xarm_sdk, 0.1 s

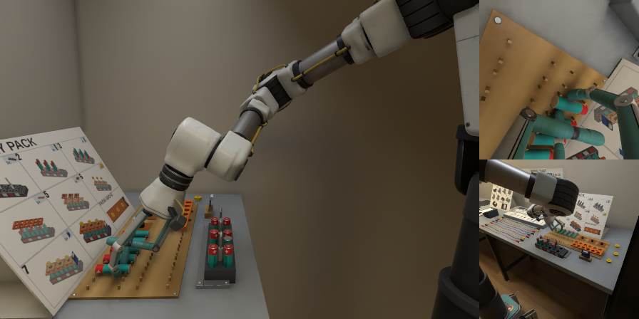R 584 -178 18, 45 0 -89, 89 1 45, 49, tips 0 53 154, 18 10 199, -17 10 200. Base. Camera 405 304 351, -8 -98 -21, -100 7 5
arm.set_servo_cartesian([584.1, -177.9, 18.3, 153.0, 0.0, 90.4])
arm.set_gripper_position(240)
arm.move_thumb(0.0, 53.2, 154.1)
arm.move_index(17.6, 9.7, 199.3)
arm.move_middle(-17.3, 10.0, 199.6)
base.move(0.0, 0.0, 0.0)

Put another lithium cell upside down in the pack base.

arm.set_servo_cartesian([584.3, -178.1, 17.0, 153.0, 0.0, 90.4])
arm.set_gripper_position(241)
arm.move_thumb(0.0, 53.2, 153.9)
arm.move_index(17.9, 9.2, 200.0)
arm.move_middle(-17.4, 10.0, 199.6)
